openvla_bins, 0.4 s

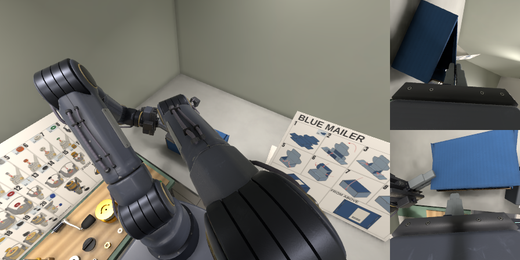R -58 26 622, -4 32 95, 85 50 -13, 0. L -91 -18 705, 98 20 9, 21 -79 -57, 4. Base. Head 33 52. Camera 668, 0 -61 -79

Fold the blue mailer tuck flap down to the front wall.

153 113 143 128 128 128 0 128 128 128 128 128 128 12 128 128 128 128 128
